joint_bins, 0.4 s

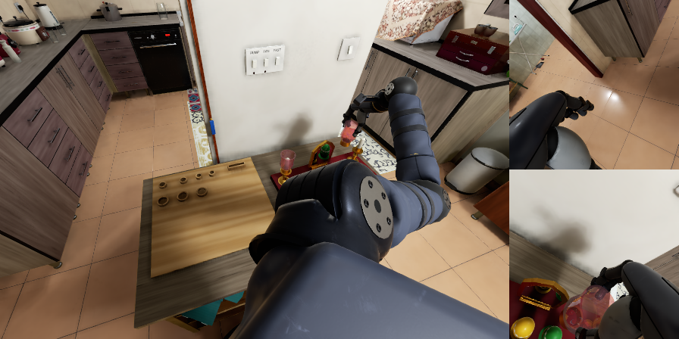R joints -48 41 92 80 62 -77 -15, 74 -803 268, 1 1 -100, 63 -77 0, 45, tips 16 15 125, 24 75 126, 7 75 126, -10 42 56, -22 42 51. L joints 60 92 -67 141 52 -69 69, 400 340 297, 0 0 -100, -98 -20 0, 96, tips 15 12 123, 21 -106 124, 4 -106 125, -13 -107 122, -28 -104 102. Torso joints 815. Base. Head -61 47. Camera 88 -70 726, 33 -60 -73, -88 -48 0

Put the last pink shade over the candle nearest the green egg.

124 168 140 42 103 153 141 80 128 128 128 128 128 128 128 128 128 128 128 128 128 128 128 128 128 128 128 128 128 128 255 128 128 128 128 128 128 128 128 128 128 128 128 128 128 128 128 128 128 128 128 128
